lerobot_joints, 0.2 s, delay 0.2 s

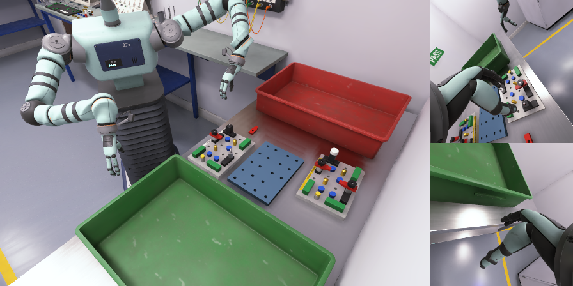R joints 68 35 -50 97 79 -120 122, 562 -90 118, -11 8 -99, 94 -33 -13, 81, tips 13 -10 103, 20 89 104, 5 90 105. L joints 50 115 -51 116 147 -48 -32, 424 379 218, 0 0 -100, -67 74 0, 50, tips 13 -8 104, 20 -70 105, 5 -71 105. Torso joints 201. Base. Camera 1290 37 783, -71 23 -67, 33 94 -3
{"right_j1.pos": 68.0, "right_j2.pos": 35.0, "right_j3.pos": -50.5, "right_j4.pos": 96.9, "right_j5.pos": 78.7, "right_j6.pos": -120.2, "right_j7.pos": 121.8, "right_grip.pos": 100, "right_thumb_x.pos": 12.7, "right_thumb_y.pos": -10.4, "right_thumb_z.pos": 103.3, "right_index_x.pos": 19.8, "right_index_y.pos": 88.9, "right_index_z.pos": 104.3, "right_middle_x.pos": 5.4, "right_middle_y.pos": 89.6, "right_middle_z.pos": 105.3, "left_j1.pos": 49.8, "left_j2.pos": 115.3, "left_j3.pos": -51.3, "left_j4.pos": 115.7, "left_j5.pos": 146.5, "left_j6.pos": -47.8, "left_j7.pos": -32.3, "left_grip.pos": 62, "left_thumb_x.pos": 12.8, "left_thumb_y.pos": -8.1, "left_thumb_z.pos": 104.3, "left_index_x.pos": 19.5, "left_index_y.pos": -70.3, "left_index_z.pos": 105.1, "left_middle_x.pos": 5.5, "left_middle_y.pos": -70.8, "left_middle_z.pos": 105.4, "t1.pos": 200.5, "forward.pos": 0.0, "left.pos": 0.0, "turn_left.pos": 0.0}

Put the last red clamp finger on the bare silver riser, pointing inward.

{"right_j1.pos": 76.7, "right_j2.pos": 29.6, "right_j3.pos": -63.5, "right_j4.pos": 90.8, "right_j5.pos": 75.7, "right_j6.pos": -120.6, "right_j7.pos": 135.5, "right_grip.pos": 100, "right_thumb_x.pos": 12.6, "right_thumb_y.pos": -10.3, "right_thumb_z.pos": 103.3, "right_index_x.pos": 19.3, "right_index_y.pos": 89.0, "right_index_z.pos": 104.3, "right_middle_x.pos": 5.4, "right_middle_y.pos": 89.6, "right_middle_z.pos": 105.3, "left_j1.pos": 49.8, "left_j2.pos": 115.2, "left_j3.pos": -51.3, "left_j4.pos": 115.8, "left_j5.pos": 146.3, "left_j6.pos": -47.7, "left_j7.pos": -32.1, "left_grip.pos": 62, "left_thumb_x.pos": 12.9, "left_thumb_y.pos": -7.9, "left_thumb_z.pos": 104.3, "left_index_x.pos": 19.5, "left_index_y.pos": -70.5, "left_index_z.pos": 105.1, "left_middle_x.pos": 5.5, "left_middle_y.pos": -71.0, "left_middle_z.pos": 105.4, "t1.pos": 201.1, "forward.pos": 0.0, "left.pos": -0.1, "turn_left.pos": 0.0}
